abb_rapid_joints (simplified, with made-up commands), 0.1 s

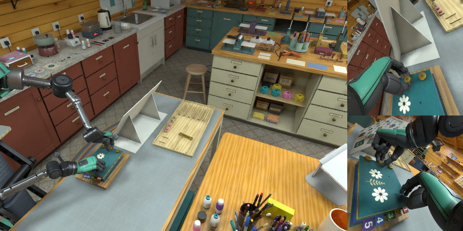R joints 28 14 -49 85 23 -31 5, 520 76 81, 32 28 -91, 66 62 42, 3, tips 16 38 124, 23 56 126, 6 56 126, -10 40 66, -21 39 60. L joints 73 28 -96 72 56 -101 143, 510 225 81, 0 1 -100, 9 -100 -1, 13, tips 14 -32 124, 24 -61 126, 6 -59 125, -10 -40 63, -21 -39 57. Torso joints 351. Base. Camera 988 -568 977, -12 78 -61, 99 16 1
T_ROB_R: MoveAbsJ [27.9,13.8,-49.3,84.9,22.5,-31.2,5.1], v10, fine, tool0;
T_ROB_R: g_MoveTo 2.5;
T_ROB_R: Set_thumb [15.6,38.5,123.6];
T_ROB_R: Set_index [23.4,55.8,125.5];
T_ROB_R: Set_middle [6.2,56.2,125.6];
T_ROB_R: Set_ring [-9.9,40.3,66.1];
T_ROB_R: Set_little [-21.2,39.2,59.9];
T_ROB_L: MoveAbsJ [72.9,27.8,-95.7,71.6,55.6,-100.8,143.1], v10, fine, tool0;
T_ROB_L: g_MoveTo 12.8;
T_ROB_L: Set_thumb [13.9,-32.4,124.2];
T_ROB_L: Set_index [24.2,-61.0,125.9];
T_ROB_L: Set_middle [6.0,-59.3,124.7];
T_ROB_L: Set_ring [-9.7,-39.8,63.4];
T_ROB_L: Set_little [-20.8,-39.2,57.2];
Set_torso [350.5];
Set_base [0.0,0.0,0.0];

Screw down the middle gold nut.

T_ROB_R: MoveAbsJ [27.9,13.7,-49.6,83.8,22.8,-30.7,4.8], v60, fine, tool0;
T_ROB_R: g_MoveTo 16.7;
T_ROB_R: Set_thumb [15.7,24.0,126.7];
T_ROB_R: Set_index [23.4,55.1,125.5];
T_ROB_R: Set_middle [6.2,55.5,125.5];
T_ROB_R: Set_ring [-10.0,40.6,65.7];
T_ROB_R: Set_little [-21.3,39.3,59.5];
T_ROB_L: MoveAbsJ [75.1,35.7,-101.0,85.5,46.3,-90.3,128.2], v600, fine, tool0;
T_ROB_L: g_MoveTo 0.0;
T_ROB_L: Set_thumb [16.2,-43.5,121.2];
T_ROB_L: Set_index [22.7,-53.1,123.6];
T_ROB_L: Set_middle [6.0,-54.9,123.1];
T_ROB_L: Set_ring [-9.7,-39.9,60.3];
T_ROB_L: Set_little [-20.1,-39.6,55.1];
Set_base [-0.1,0.0,0.0];
